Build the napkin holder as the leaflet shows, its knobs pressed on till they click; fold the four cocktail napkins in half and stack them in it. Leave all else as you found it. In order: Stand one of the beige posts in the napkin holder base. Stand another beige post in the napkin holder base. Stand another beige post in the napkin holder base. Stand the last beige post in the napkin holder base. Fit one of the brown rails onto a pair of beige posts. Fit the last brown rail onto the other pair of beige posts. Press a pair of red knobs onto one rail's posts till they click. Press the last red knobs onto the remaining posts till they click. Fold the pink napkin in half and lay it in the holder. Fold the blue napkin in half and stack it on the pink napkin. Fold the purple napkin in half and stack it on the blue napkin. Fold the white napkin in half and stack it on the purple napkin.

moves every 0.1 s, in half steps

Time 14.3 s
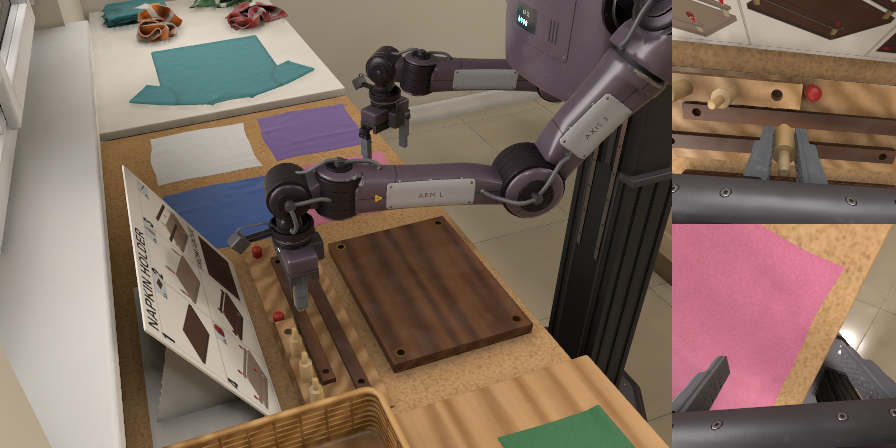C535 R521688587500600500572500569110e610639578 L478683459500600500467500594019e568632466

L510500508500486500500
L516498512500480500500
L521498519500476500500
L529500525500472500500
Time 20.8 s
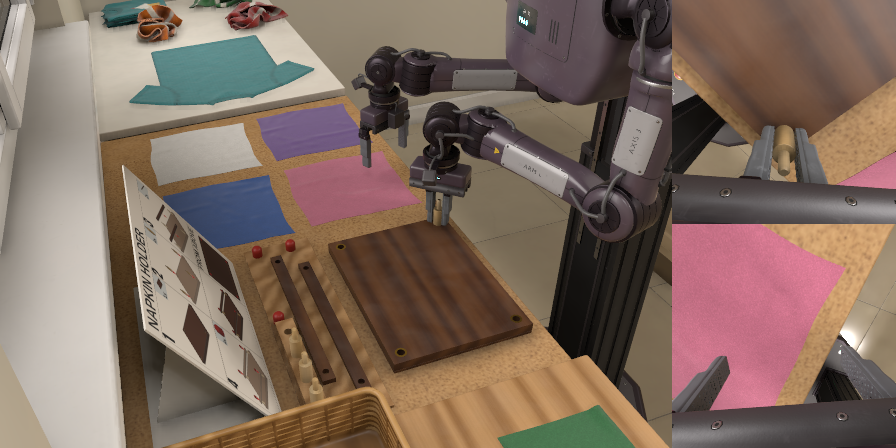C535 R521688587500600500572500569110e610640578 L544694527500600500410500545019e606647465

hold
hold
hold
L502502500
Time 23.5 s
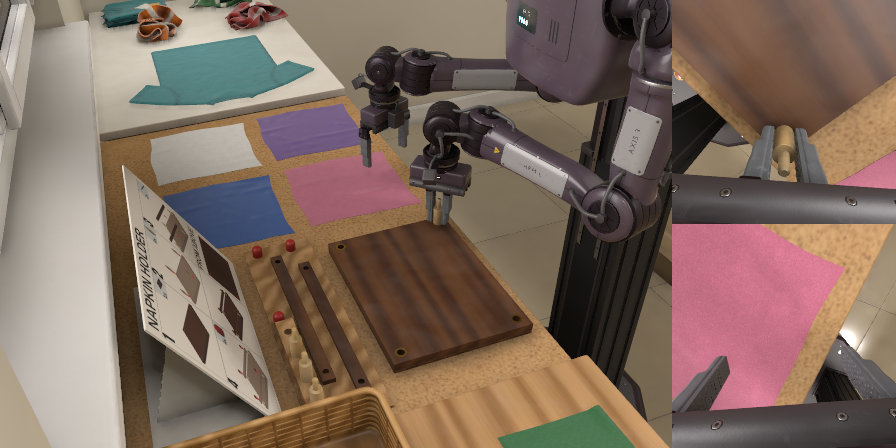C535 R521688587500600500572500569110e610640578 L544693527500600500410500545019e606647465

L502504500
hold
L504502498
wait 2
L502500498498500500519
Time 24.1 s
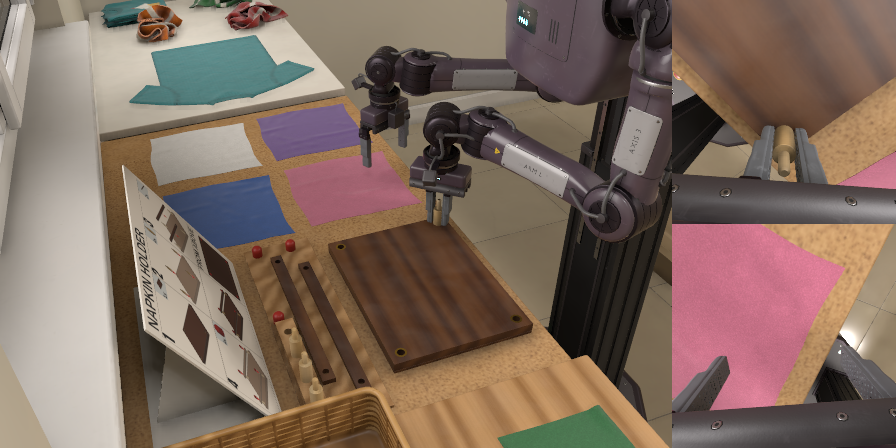C535 R521688587500600500572500569110e610640578 L544694527500600500410500545019e606647465

hold
L502500498500500500500
L502498500
L502488500
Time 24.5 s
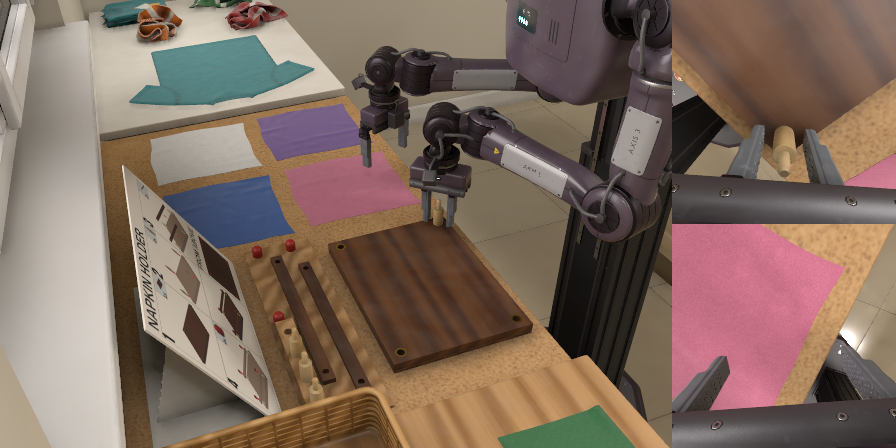C535 R521688587500600500572500569110e610640578 L544694527500600500410500545038e605647465

L502478500
L502468498
L502460498
L502456498
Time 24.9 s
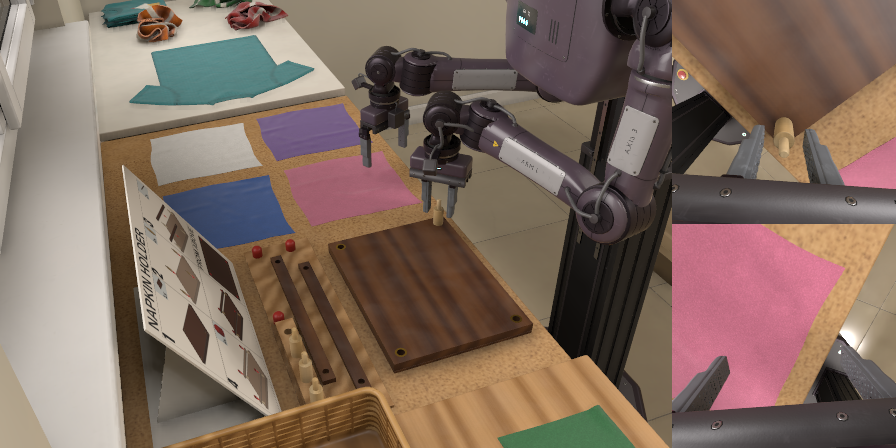C535 R521688587500600500572500569110e610640578 L544687527500600500410500545038e602646463

L504458500
L502472500
hold
hold
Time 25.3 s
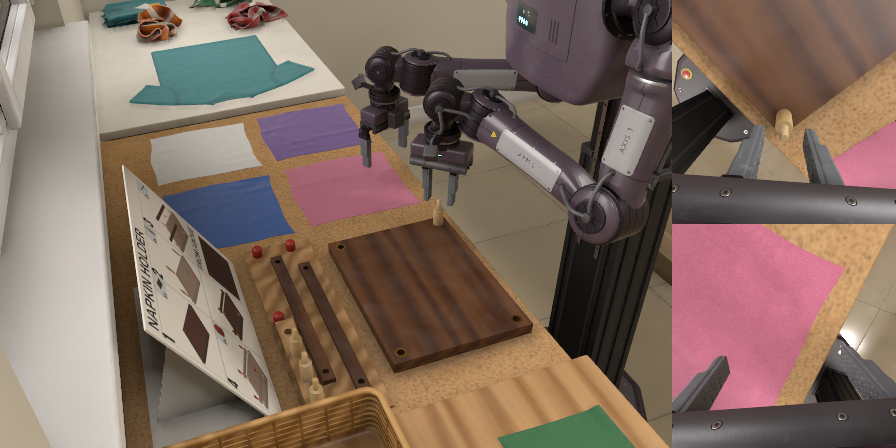C535 R521688587500600500572500569110e610640578 L544681527500600500410500545038e599645462

hold
L477486469
L452476439
L442484426
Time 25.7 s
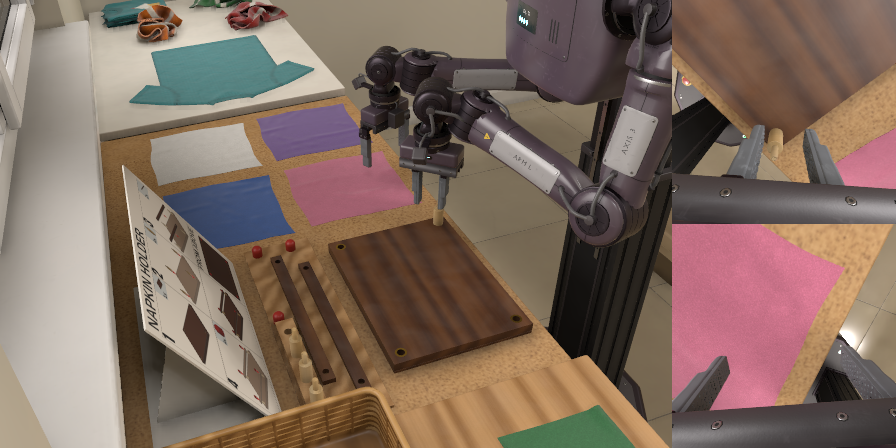C535 R521688587500600500572500569110e610640578 L537678518500600500410500545038e599645461

L444494426
L444498428
L444500428
L442500426
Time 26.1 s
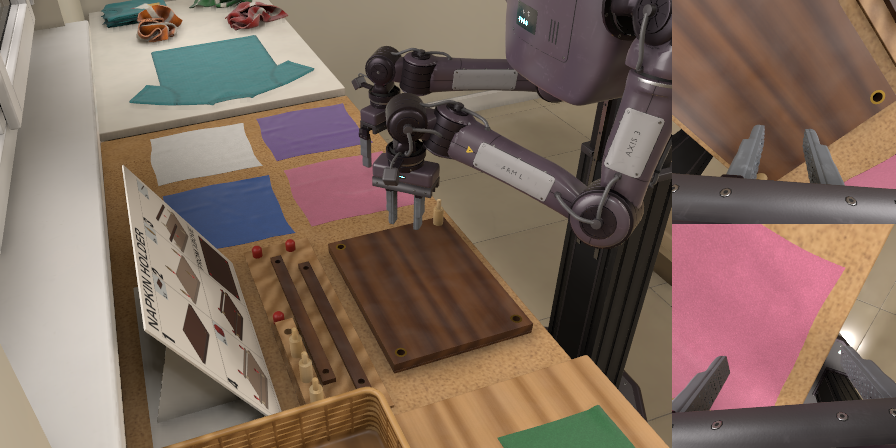C535 R521688587500600500572500569110e610640578 L525678504500600500410500545038e598645461

L442498426
L442498424
L442500424
L442498424
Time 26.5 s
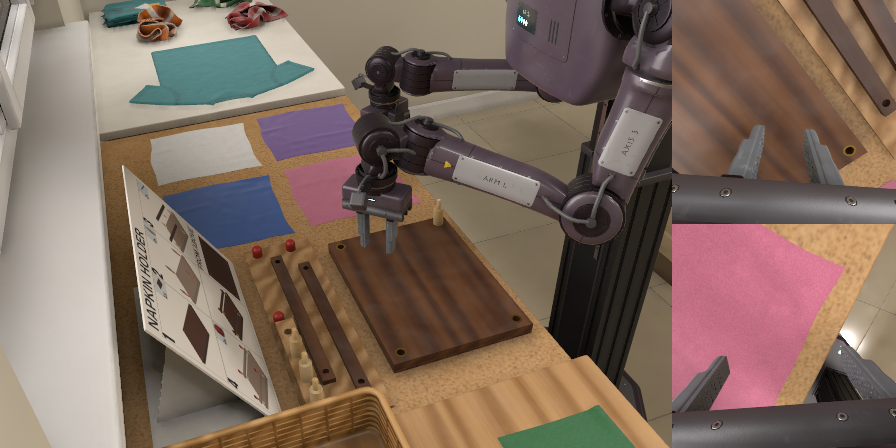C535 R521688587500600500572500569110e610640578 L510678485500600500411500545038e594644462

L442498424
L442498424
L442500422
L442500420
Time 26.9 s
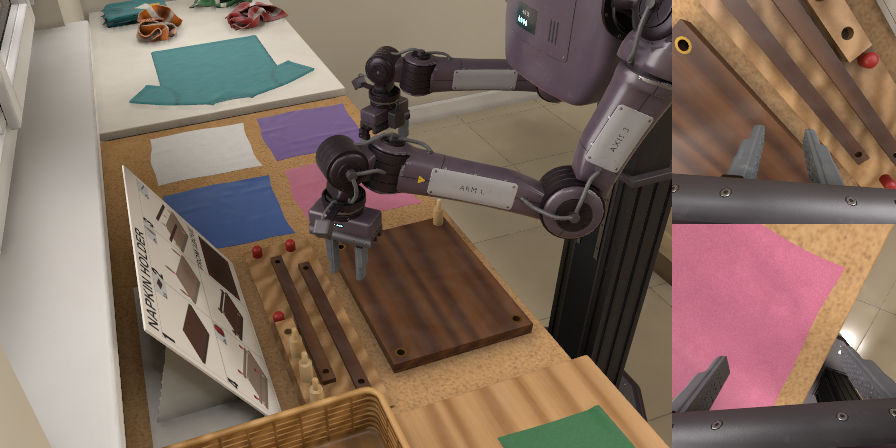C535 R521688587500600500572500569110e610640578 L498678470500600500411500545038e585641463

L442498418
L440498420
L442498422
L448498428
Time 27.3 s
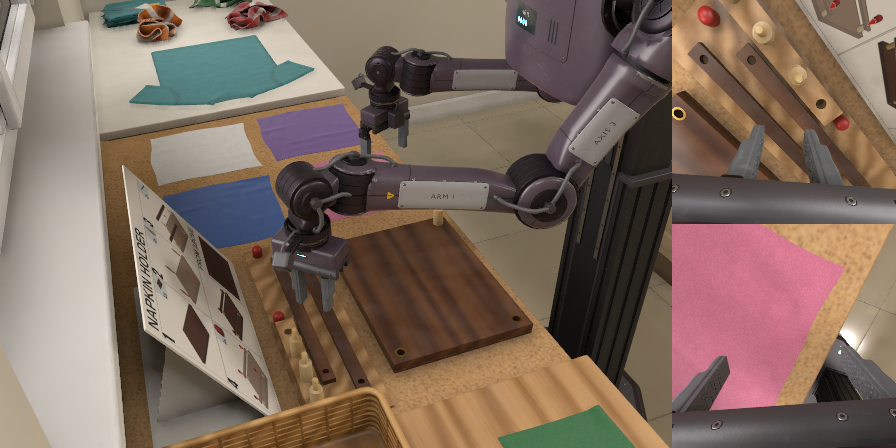C535 R521688587500600500572500569110e610640578 L485678452501600500411500545038e572635462

L456498439
L469498453
L481498467
L490498484
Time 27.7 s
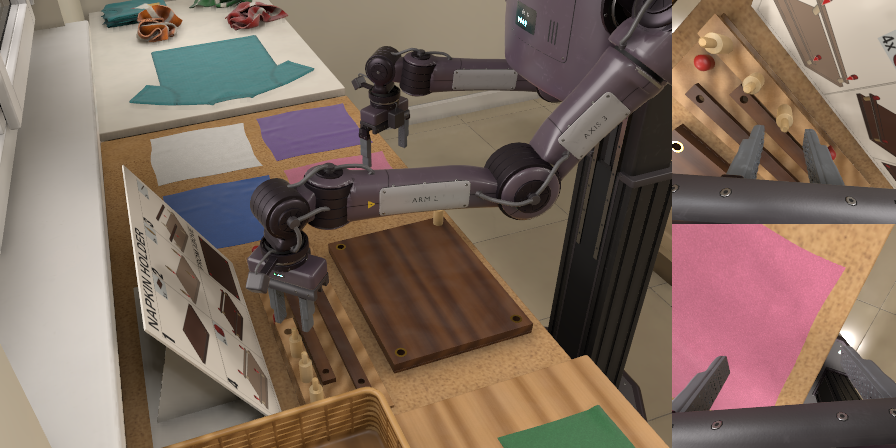C535 R521688587500600500572500569110e610639578 L476679441500600500411500545038e564628460

hold
hold
hold
L502508498
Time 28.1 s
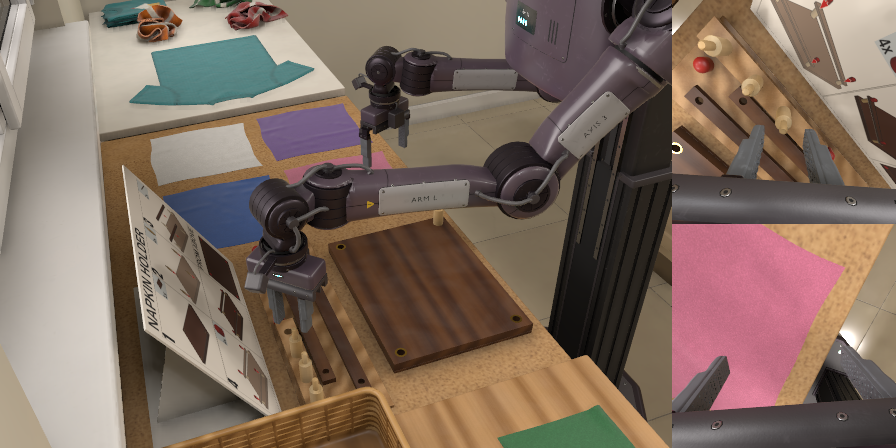C535 R521688587500600500572500569110e610639578 L476679441500600500411500545038e564628460

L502520498
L504532500
L504542500
L502546500
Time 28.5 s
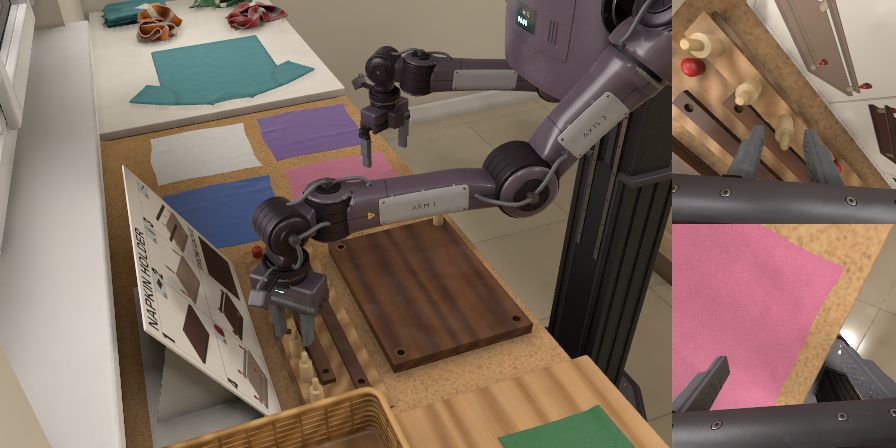C535 R521688587500600500572500569110e610640578 L476687441500600500410500545038e564628461

L502542500500500502497
L502532500500500502497
L502522500
L502510500500500500497
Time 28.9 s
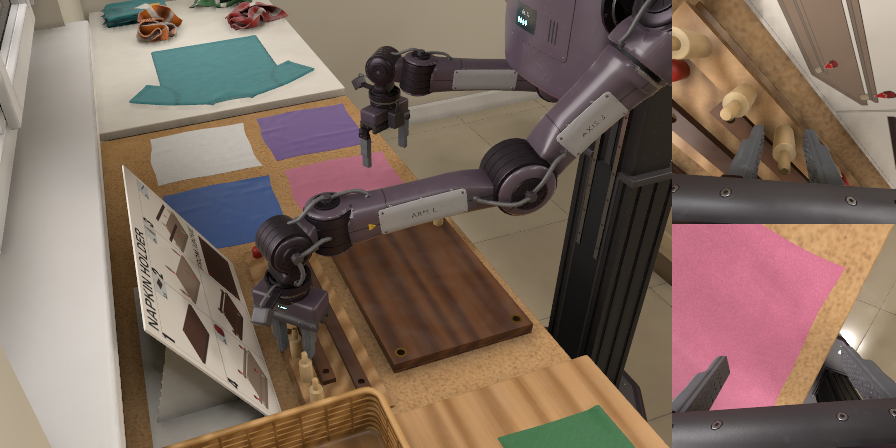C535 R521688587500600500572500569110e610640578 L476694441500600500411500545036e563628462

hold
hold
L504498500500500500465
hold
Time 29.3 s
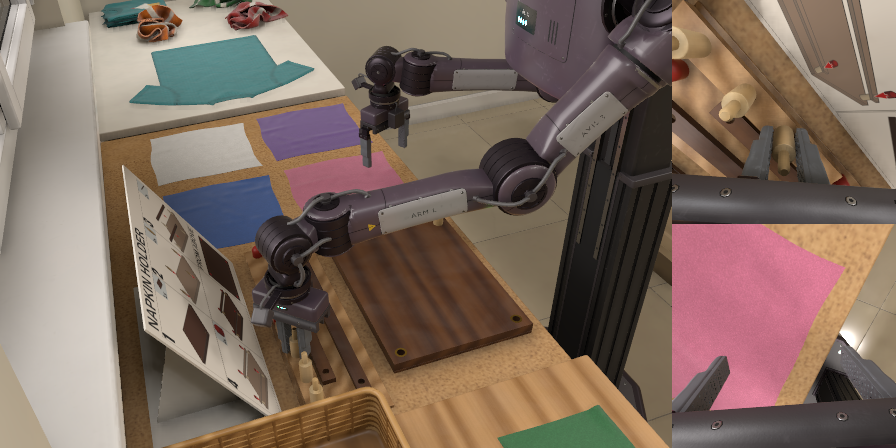C535 R521688587500600500572500569110e610640578 L476694441500600500411500545021e563628462

hold
hold
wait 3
Le502500492
Le504502486
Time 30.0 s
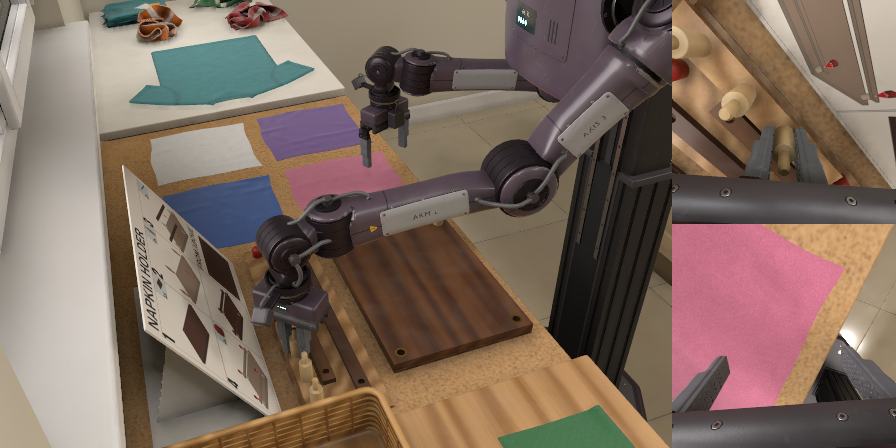C535 R521688587500600500572500569110e610639578 L476694441500600500411500545019e564628461

L502498498e504502484
Le500500484
hold
Le496492484
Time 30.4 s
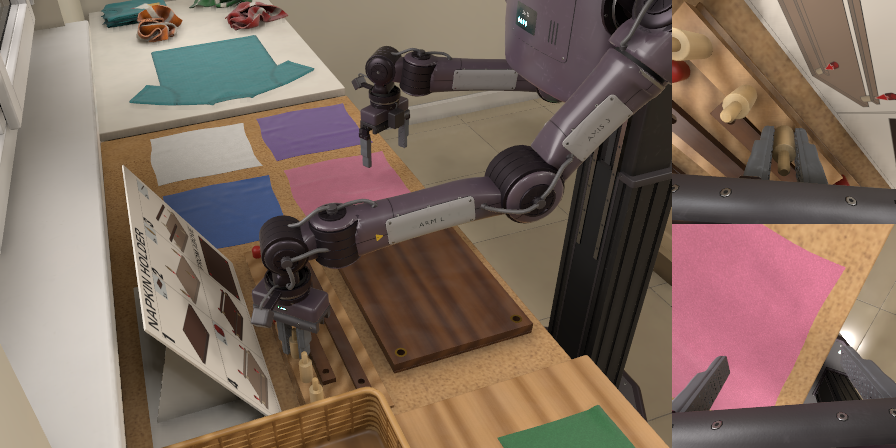C535 R521688587500600500572500569110e610640578 L476694441500600500411500545019e565629459

Le493488478
Le491486480
Le489484482
Le485482480
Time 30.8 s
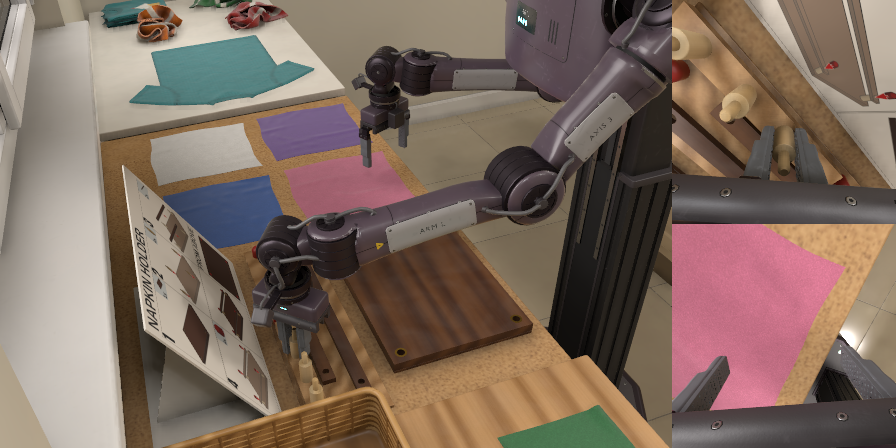C535 R521688587500600500572500569110e610639578 L476694441500600500411500545019e564627454

Le483478477
Le481474477
Le479468477
Le477466477
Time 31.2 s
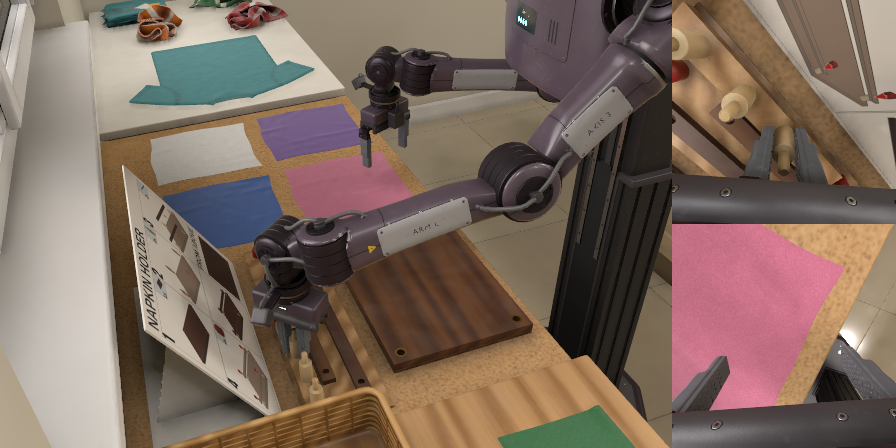C535 R521688587500600500572500569110e610639578 L476694441500600500411500545019e560622449

L502498502e475462477
Le475462481
Le476460485
Le474458489
